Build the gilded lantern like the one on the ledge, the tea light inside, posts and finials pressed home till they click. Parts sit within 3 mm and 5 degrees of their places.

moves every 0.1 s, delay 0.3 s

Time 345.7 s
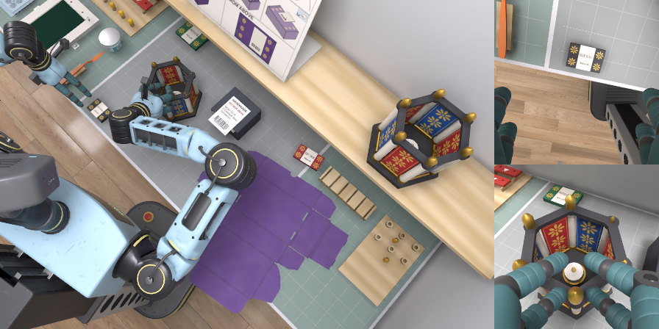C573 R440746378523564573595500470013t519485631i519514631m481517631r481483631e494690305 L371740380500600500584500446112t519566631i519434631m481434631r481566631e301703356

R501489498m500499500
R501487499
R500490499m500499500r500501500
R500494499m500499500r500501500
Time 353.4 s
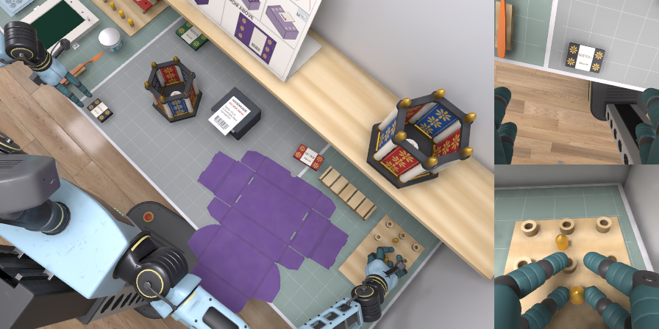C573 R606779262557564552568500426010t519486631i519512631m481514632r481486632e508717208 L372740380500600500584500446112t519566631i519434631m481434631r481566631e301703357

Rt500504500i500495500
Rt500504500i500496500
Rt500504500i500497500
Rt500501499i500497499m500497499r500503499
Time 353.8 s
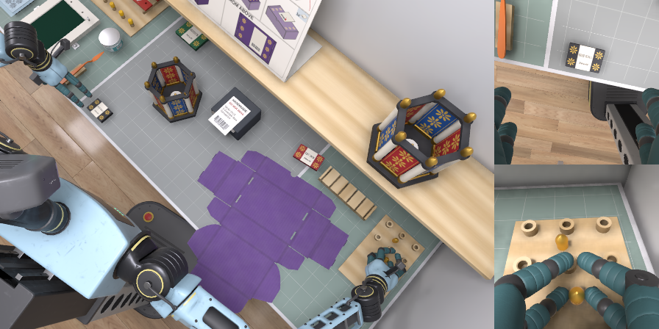C573 R606779262557564552568500426001t519490631i519508631m481515631r481485631e508717208 L372740380500600500584500446112t519566631i519434631m481434631r481566631e301703357

Rt500504498i500491496m500490497r500509497
R499496499t500502498i500495497m500494498r500505498
R499491500t500502499
R499483500
R499477500
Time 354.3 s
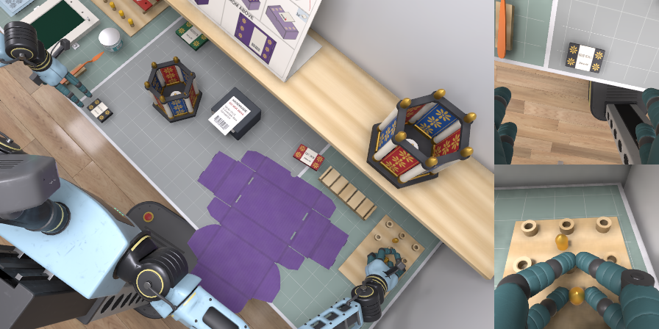C573 R606779262557564552568500426000t519492631i519506631m481514631r481486631e508717208 L372740380500600500584500446112t519566631i519434631m481434631r481566631e301703357

R499480500
hold
hold
hold
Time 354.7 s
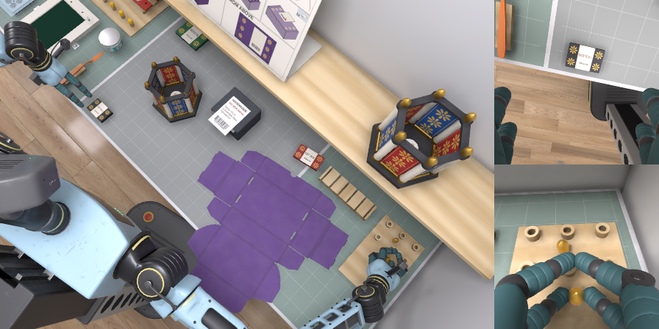C573 R606775262557564552568500426000t519492630i519505630m481514631r481486631e507716207 L372740380500600500584500446112t519566631i519434631m481434631r481566631e301703357

hold
hold
hold
hold
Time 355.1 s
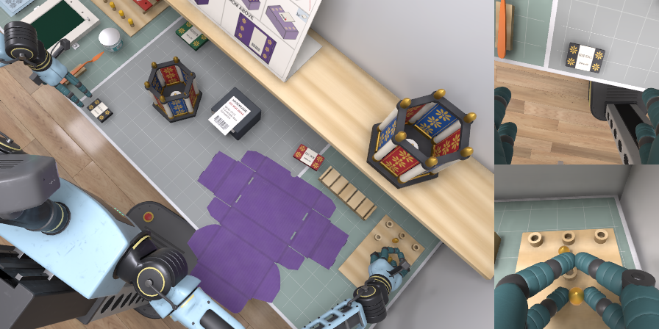C573 R606772262557564552568500426000t519492630i519505630m481514631r481486631e507716206 L372740380500600500584500446112t519566631i519434631m481434631r481566631e301703357

R499498499
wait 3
R491496507t500501499i500497498
R481492516
R468487527500499500500
R459484536500497500500i500497499
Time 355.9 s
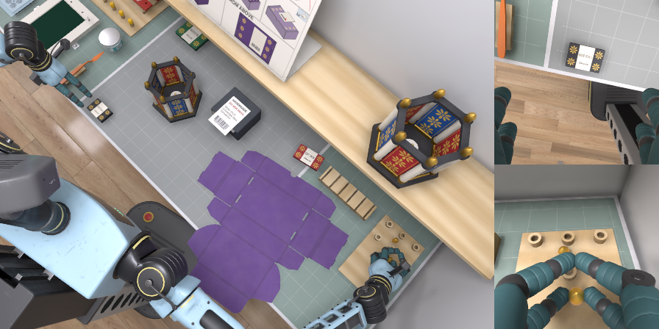C573 R606772262557564552568500426000t519492630i519505630m481514631r481486631e506716206 L372740380500600500584500446112t519566631i519434631m481434631r481566631e301703357

R453482542501496500500
R450482546501496500500t500502500i500496499
R449483547501496500500
R448484548500496500500e496498496
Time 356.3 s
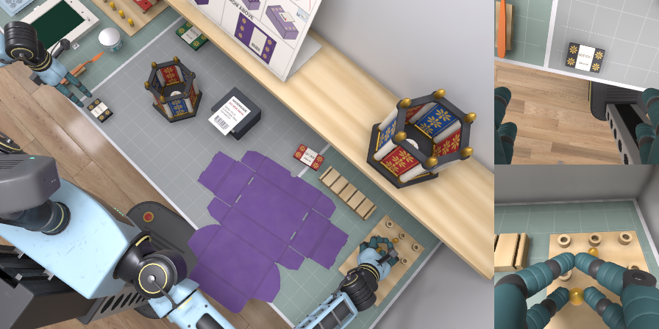C573 R594768272556564552569500428000t519492630i519505630m481514631r481486631e503713202 L372740380500600500584500446112t519566631i519434631m481434631r481566631e301703357

R448484548500496500500e499502499 Le499501500
R448484548500496500500e502504502
R448485547501496500500
R448486547501496501500
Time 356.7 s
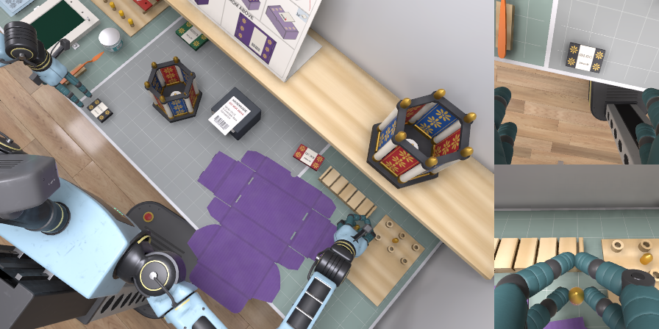C573 R578762288554564555572499430000t519492631i519505631m481514631r481486631e501711200 L372740380500600500584500446112t519566631i519434631m481434631r481566631e301703356

R448486547501496501500
R448485547500496500500
R449485546500496500500
R449486546500496500500
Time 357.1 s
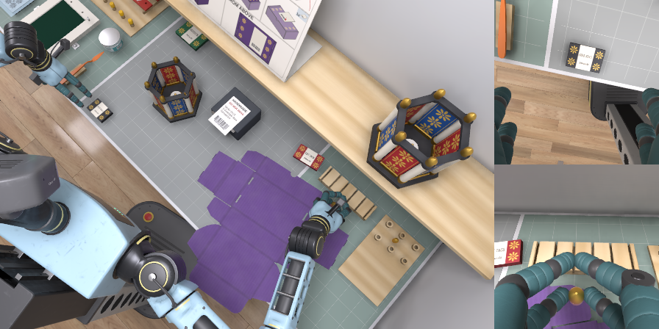C573 R563758302552564557574500433000t519492631i519505631m481514631r481486631e502712201 L372740380500600500584500446112t519566631i519434631m481434631r481566631e301703356

R449486546
R448486547501496500500
R448486547501496500500
R448486546500496500500
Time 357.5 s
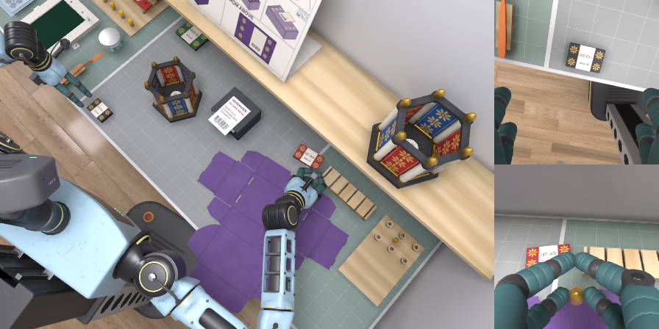C573 R544753319549565559577500436000t519492631i519505631m481514631r481486631e511710211 L372740380500600500584500446112t519566631i519434631m481434631r481566631e301703357

R448486546500496500500e522487558
R449486546500496500500e519484562
R449486546501496500500e514482566
R449486546500496500500e509482568
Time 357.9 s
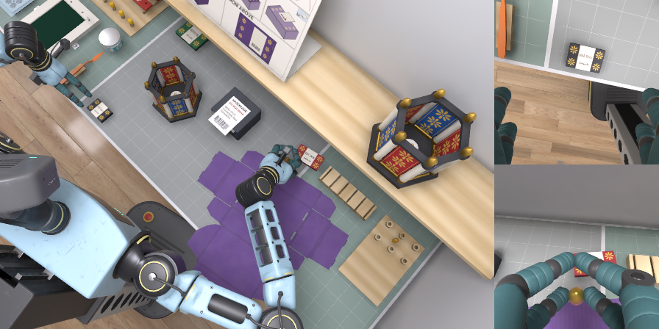C573 R530749333547564560579500439000t519492631i519505631m481514631r481486631e518708223 L372740380500600500584500446112t519566631i519434631m481434631r481566631e301703357

R449486546500496500500e503484570
R448486546500496500500e497484570
R448486546501496500500
R448486546501496500500
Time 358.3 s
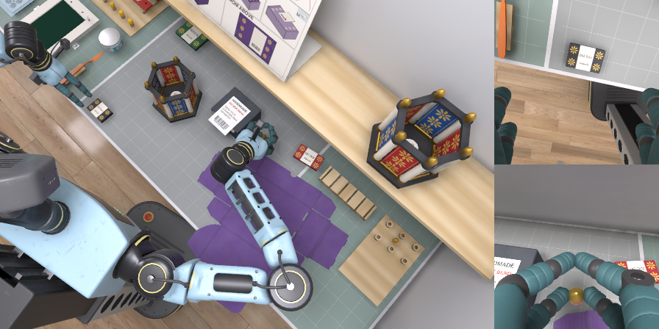C573 R513745349545564562582499442000t519492631i519505631m481514631r481486631e523703244 L372740380500600500584500446112t519566631i519434631m481434631r481566631e301703357

R449486546501496501500
R449487546500496501500
R449488546500496500500e471491559
R448488546501496500500e466490556
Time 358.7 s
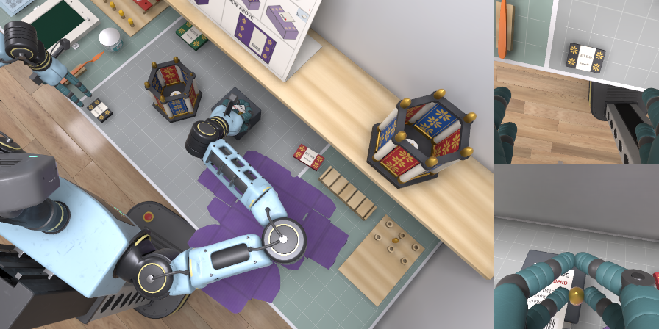C573 R494740366542564564584499446000t519492631i519505631m481514631r481486631e519697272 L372740380500600500584500446112t519566631i519434631m481434631r481566631e301703356

R449490547501496500500 Le500504501
R449492547501496500500
R452498545501495500500
R457505542501495500500
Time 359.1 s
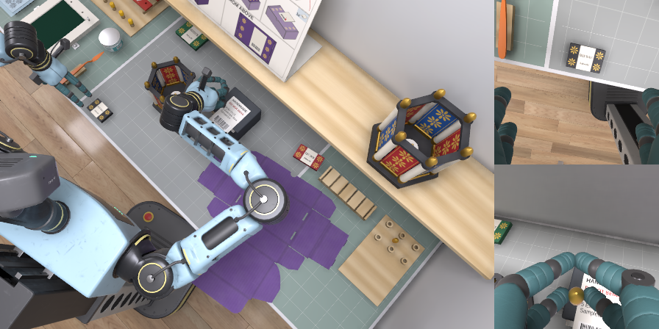C573 R480737380539565565586499449000t519492631i519505631m481514631r481486631e512695287 L372741380500600500584500446112t519566631i519434631m481434631r481566631e301703356

R469512531
R481516519
R492513508
hold
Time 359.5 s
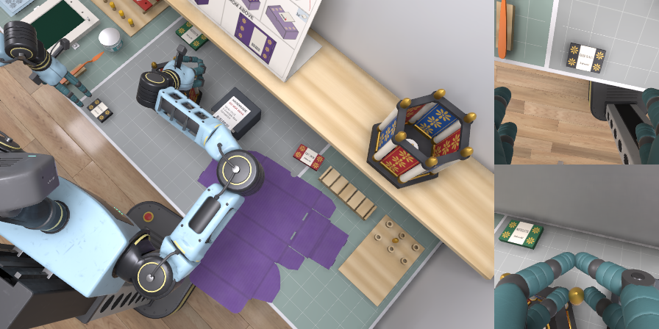C573 R463737397536565567588499453000t519492631i519505631m481514631r481486631e496695305 L371741380500600500584500446112t519566631i519434631m481434631r481566631e301704357

R500502500
hold
hold
hold
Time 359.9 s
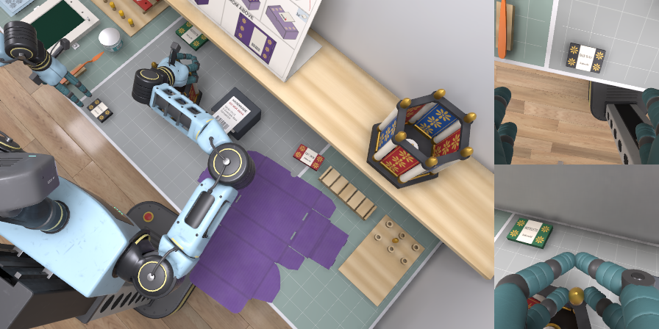C573 R460741399536564568589500454000t519492631i519505631m481514631r481486631e494697307 L372741380500600500584500446112t519566631i519434631m481434631r481566631e301704357

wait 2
R502500498
R502500497
hold
R501499498
hold
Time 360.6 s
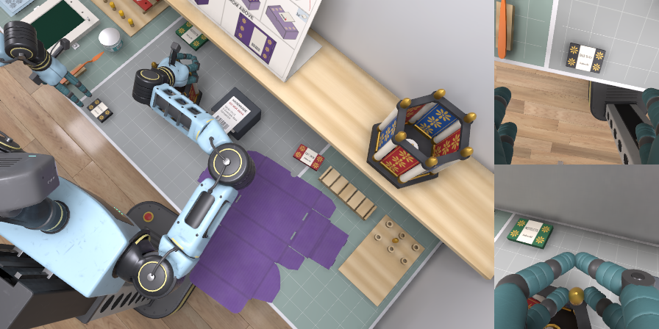C573 R460741399536564568589500454000t519492631i519505631m481514631r481486631e494697307 L372741380500600500584500446112t519566631i519434631m481434631r481566631e301704357

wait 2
R501502499
R501505499
R501507499
R501507499
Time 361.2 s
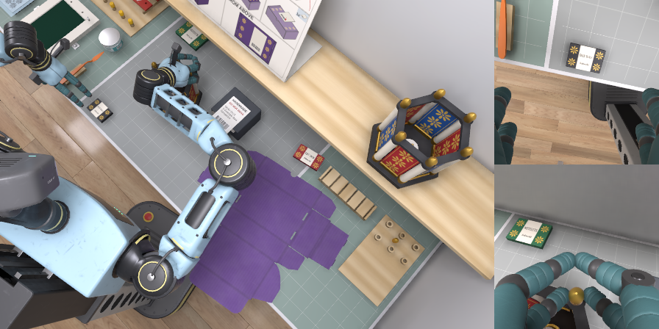C573 R461741399536564568589500454000t519492631i519505631m481514631r481486631e494697307 L372741380500600500584500446112t519566631i519434631m481434631r481566631e301704357

R501507499
R500507499
R500506498
R500505498
